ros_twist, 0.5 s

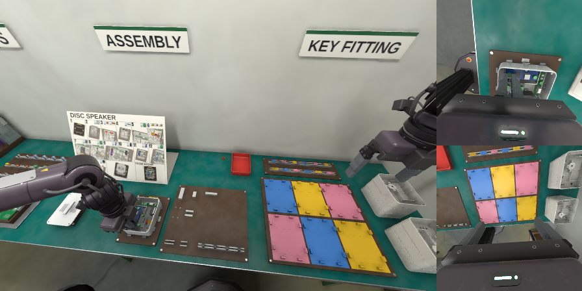R 412 -356 306, 0 0 -100, 0 -100 0, 110. L 314 334 46, 0 0 -100, 100 2 0, 8. Base. Camera 134 9 647, 70 8 -71, 11 -99 0

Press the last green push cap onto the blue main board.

right_twist: {linear: {x: 0.000, y: -0.001, z: 0.000}, angular: {x: 0.00, y: 0.00, z: 0.00}}
right_gripper: {position: 0.110}
left_twist: {linear: {x: 0.000, y: 0.000, z: -0.007}, angular: {x: 0.00, y: 0.00, z: 0.00}}
left_gripper: {position: 0.000}
cmd_vel: {linear: {x: 0.000, y: 0.000}, angular: {z: 0.000}}
